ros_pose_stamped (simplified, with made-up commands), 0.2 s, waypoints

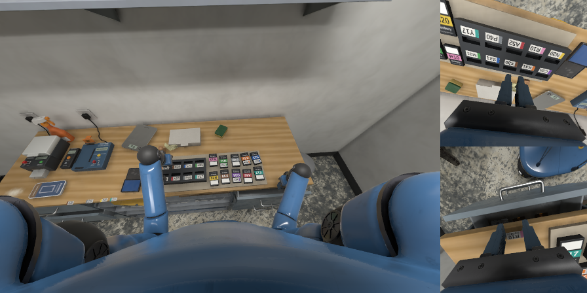R 342 -382 30, 1 1 -100, -2 100 1, 37. L 443 247 184, 30 2 -95, -8 100 0, 13. Base. Camera 99 -4 869, 54 -3 -84, -6 -100 0
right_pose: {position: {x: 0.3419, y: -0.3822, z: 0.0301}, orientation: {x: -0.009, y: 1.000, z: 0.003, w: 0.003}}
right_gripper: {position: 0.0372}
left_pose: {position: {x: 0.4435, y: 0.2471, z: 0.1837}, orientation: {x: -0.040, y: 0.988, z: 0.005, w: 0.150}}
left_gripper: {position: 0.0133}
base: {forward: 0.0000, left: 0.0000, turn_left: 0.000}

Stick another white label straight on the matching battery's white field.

right_pose: {position: {x: 0.3560, y: -0.3817, z: 0.0475}, orientation: {x: -0.012, y: 1.000, z: 0.003, w: 0.001}}
right_gripper: {position: 0.0327}
left_pose: {position: {x: 0.4437, y: 0.2471, z: 0.1836}, orientation: {x: -0.040, y: 0.988, z: 0.005, w: 0.150}}
base: {forward: 0.0001, left: -0.0001, turn_left: 0.000}
